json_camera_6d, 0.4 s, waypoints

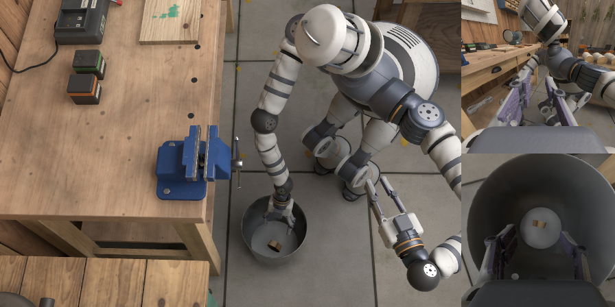R 178 273 1898, -3 71 70, -95 -24 21, 80. L 357 80 1214, -29 -82 50, 95 -30 6, 27. Camera 2064, -8 -44 -90
{"right": {"position": [0.178, 0.273, 1.898], "rotation": [-0.314, 0.661, -0.681, -0.949, -0.238, 0.207], "gripper": 0.080}, "left": {"position": [0.357, 0.080, 1.214], "rotation": [-0.100, -0.491, -0.866, 0.952, -0.300, 0.060], "gripper": 0.027}}

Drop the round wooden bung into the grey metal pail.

{"right": {"position": [0.180, 0.237, 1.863], "rotation": [-0.315, 0.662, -0.680, -0.949, -0.238, 0.208], "gripper": 0.080}, "left": {"position": [0.357, 0.080, 1.214], "rotation": [-0.100, -0.491, -0.866, 0.952, -0.300, 0.060], "gripper": 0.027}}
